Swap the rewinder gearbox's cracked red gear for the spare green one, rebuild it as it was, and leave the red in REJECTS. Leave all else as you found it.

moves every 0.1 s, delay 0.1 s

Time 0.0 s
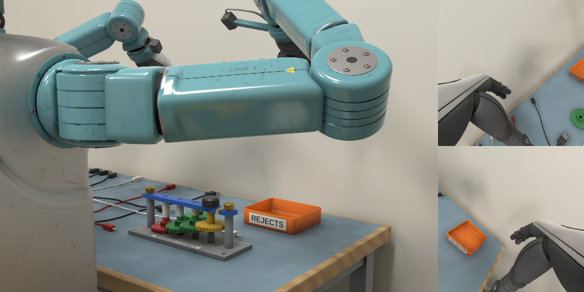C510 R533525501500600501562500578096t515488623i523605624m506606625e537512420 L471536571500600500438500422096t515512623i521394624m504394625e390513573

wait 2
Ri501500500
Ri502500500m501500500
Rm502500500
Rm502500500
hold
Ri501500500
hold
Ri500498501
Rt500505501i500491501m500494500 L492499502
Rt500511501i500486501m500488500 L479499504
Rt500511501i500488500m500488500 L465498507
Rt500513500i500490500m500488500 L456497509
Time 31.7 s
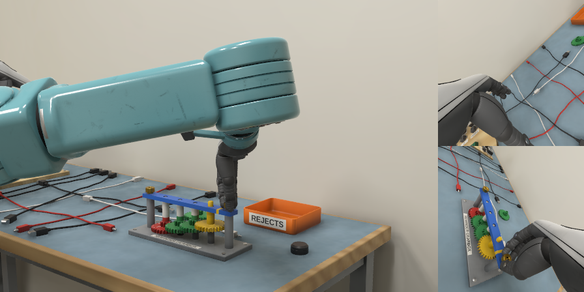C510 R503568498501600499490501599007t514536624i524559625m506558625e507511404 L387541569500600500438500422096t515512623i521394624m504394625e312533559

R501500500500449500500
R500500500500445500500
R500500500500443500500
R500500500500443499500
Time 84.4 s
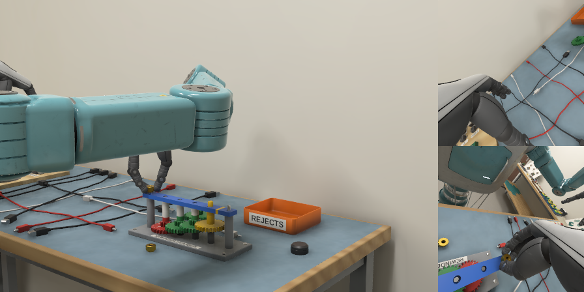C510 R465568530499600500400499496007t516535624i524558625m507557625e489525465 L387541569500600500438500422096t515512623i521394624m504394625e312533559

hold
hold
R500500500500500500500
hold
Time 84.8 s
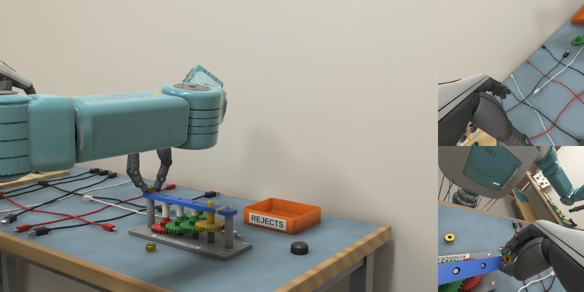C510 R464568530499600500401499488008t515534624i524557625m507557625e487525467 L387541569500600500438500422096t515512623i521394624m504394625e312533559

hold
hold
R500500500500500500500
hold
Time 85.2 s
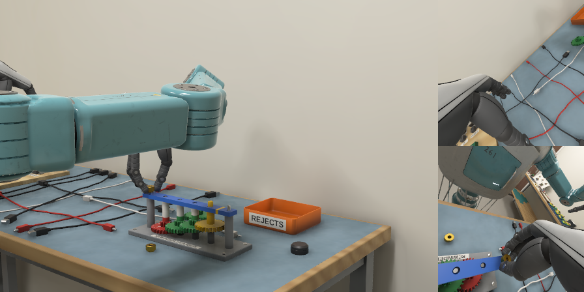C510 R464568530498600501401498488008t515534624i524557625m507556625e487525467 L387541569500600500438500422096t515512623i521394624m504394625e312533559

hold
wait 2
R500500499500501498500t500509497i499497499m500496498
R500500499499503497500t499500500i500499500m500499500
R500500499499503497500t500499500i500501500m500501500
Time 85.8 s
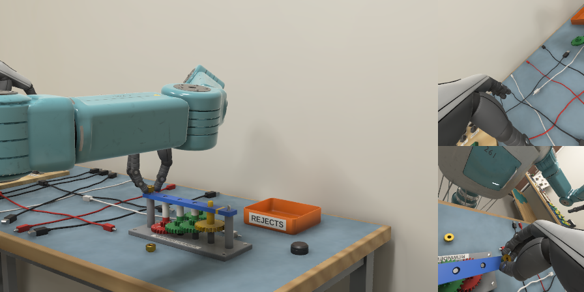C510 R464568530498600501401498489008t515534624i524558625m507557625e487525467 L387541569500600500438500422096t515512623i521394624m504394625e312533559

R501500499500506498500t500499500i500502500m500502500
R501500499500525499500t500499500i500503500m500502500
R501500499500545500500t500498500i500503500m500503500e532501460
R501499499501555501500t501495500i500506500m500508499
